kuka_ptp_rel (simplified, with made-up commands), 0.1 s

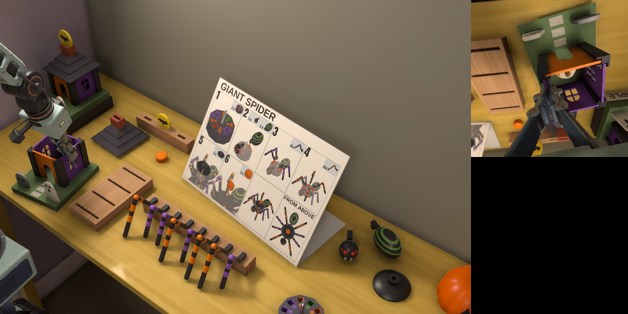R joints -41 13 -25 138 7 14 6, 402 101 100, 27 2 -96, -9 100 -1, 3. Torso joints 337. Base. Camera -306 -869 1131, 61 40 -68, 55 -84 0

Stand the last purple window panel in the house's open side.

PTP_REL {A1 0.04, A2 -0.01, A3 0.04, A4 0.04, A5 0.04, A6 -0.06, A7 -0.03}
GRIP(14.8)
